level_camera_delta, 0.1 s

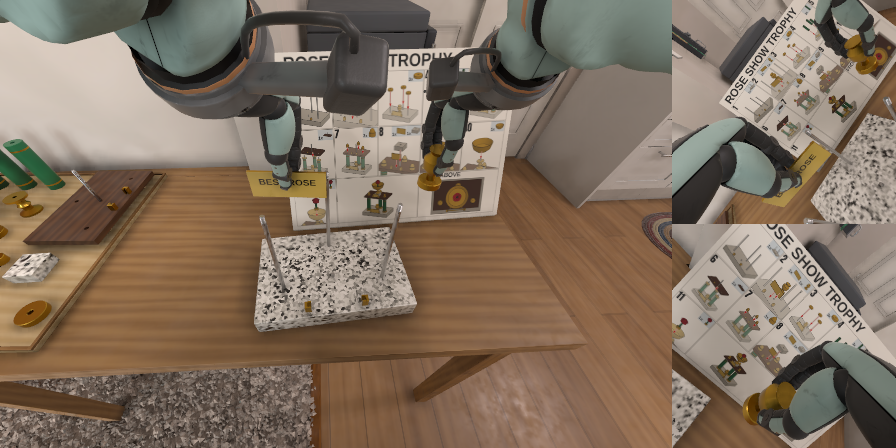R 131 182 285, 0 100 0, -4 0 100, 24, tips 14 19 104, 19 56 105, 4 56 105. L -50 150 204, -2 100 3, -9 3 -100, 0, tips 13 -35 105, 18 -46 105, 4 -45 105. Base. Head 0 21. Camera 372, 0 74 68, 100 0 0

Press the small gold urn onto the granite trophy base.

R500500500500500500485t502519495i499487496m500494498 L531505469501488500500t500488496i500509497m500506497 B500500500
